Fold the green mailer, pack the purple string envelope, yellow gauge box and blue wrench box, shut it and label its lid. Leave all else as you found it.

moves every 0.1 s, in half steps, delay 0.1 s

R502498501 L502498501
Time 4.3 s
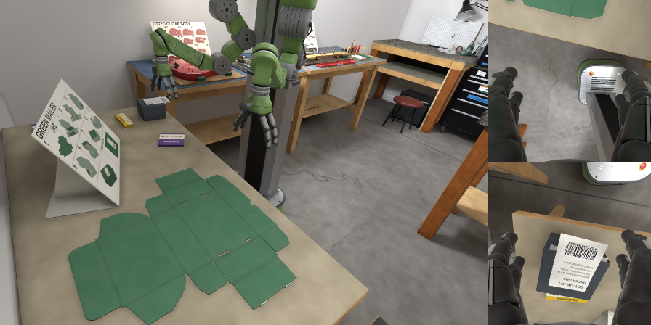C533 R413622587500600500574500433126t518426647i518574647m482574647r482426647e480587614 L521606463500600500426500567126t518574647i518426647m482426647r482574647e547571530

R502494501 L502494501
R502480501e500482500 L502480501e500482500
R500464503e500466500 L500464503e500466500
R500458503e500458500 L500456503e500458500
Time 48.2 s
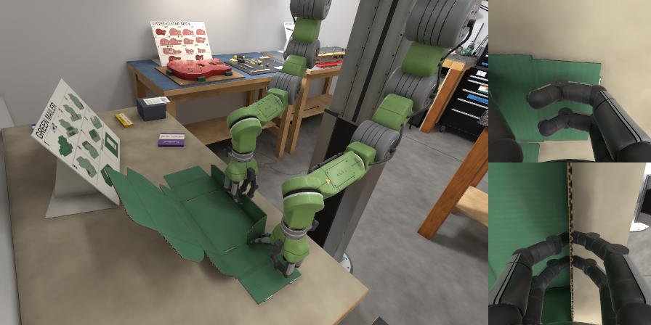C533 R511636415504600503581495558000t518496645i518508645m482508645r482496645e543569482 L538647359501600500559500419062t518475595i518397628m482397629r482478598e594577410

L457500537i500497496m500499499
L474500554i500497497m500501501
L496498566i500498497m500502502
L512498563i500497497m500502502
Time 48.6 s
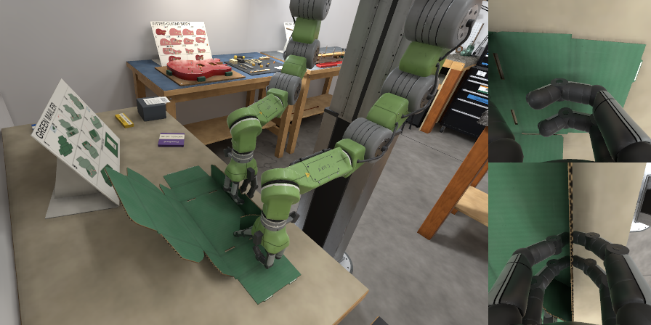C533 R511636415504600503581495558000t518496645i518508645m482508645r482496645e543569482 L528647366501600500559500419060t518475595i518399630m482395626r482478598e590576411

L513500540i500495495
L505496512
L495472485i500495496
L491446468i500498499
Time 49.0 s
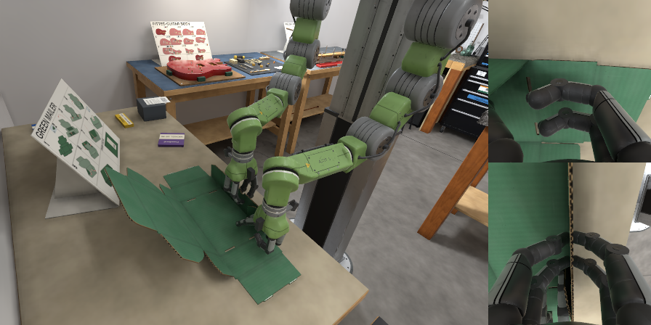C533 R511636415504600502581496558000t518496645i518508645m482508645r482496646e543569482 L530647375500600500559500419062t518475595i518397628m482396628r482478598e594577415

L497434458i500501501
L508434454i500504504
L515436449i500505504
L514440454i500501501
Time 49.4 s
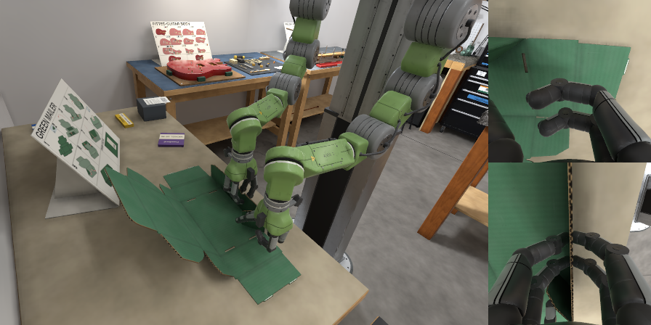C533 R511636415504600503581495558000t518496645i518508645m482508645r482496646e543569482 L529633365500600500559500419063t518475595i518396628m482396628r482478598e591572410

L508464470
L503486490
Li500499499
hold
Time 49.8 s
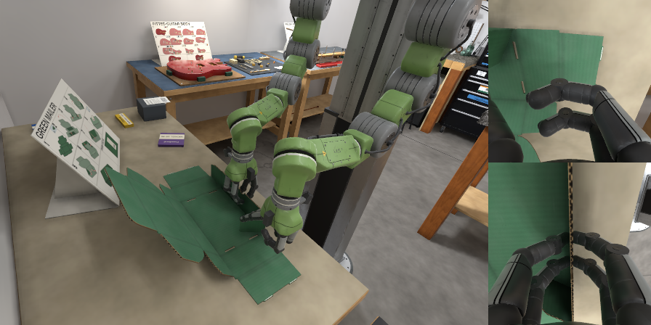C533 R511636415504600503581495558000t518496645i518508645m482508645r482496645e543569482 L531627360500600500559500419062t518475595i518397629m482396628r482478598e590571408

L500500500
hold
L501504474
L503510432
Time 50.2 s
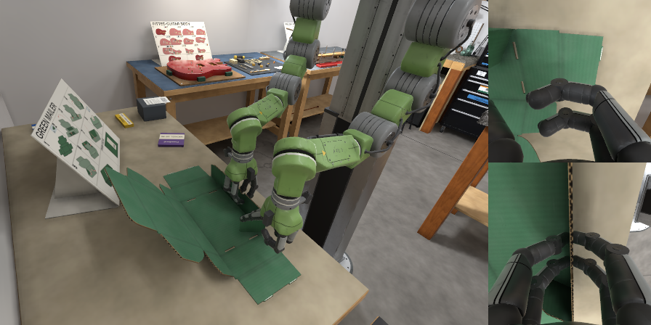C533 R511636415504600503581495558000t518496645i518508645m482508645r482496646e543569482 L531627360500600500559500419063t518475595i518396628m482396628r482478598e590570408

L506512397
L506514386499502502500
L497518390
L481522402
